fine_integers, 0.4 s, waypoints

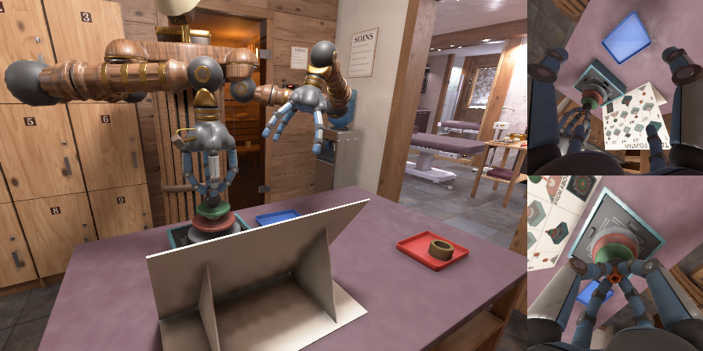R 665 -6 226, 0 0 -100, -100 -1 0, 22, tips 0 -21 178, 20 -1 177, 1 21 178, -21 1 177. L 579 278 318, 6 -34 -94, -15 93 -34, 195, tips 0 110 179, 110 0 179, 0 -110 179, -110 0 178. Base. Camera 1294 -86 469, -89 32 -32, 34 94 1
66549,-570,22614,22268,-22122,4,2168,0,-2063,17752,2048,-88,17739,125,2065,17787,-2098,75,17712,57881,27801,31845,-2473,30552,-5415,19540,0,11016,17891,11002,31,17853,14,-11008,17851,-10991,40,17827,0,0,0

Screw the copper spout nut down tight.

66624,-556,22729,12269,-28965,6,698,0,-338,16692,-500,43,16188,-18,-672,16101,326,-17,16160,57866,27773,31853,-2472,30556,-5406,19540,0,11006,17896,10993,31,17861,14,-11001,17858,-10985,40,17833,0,2,0
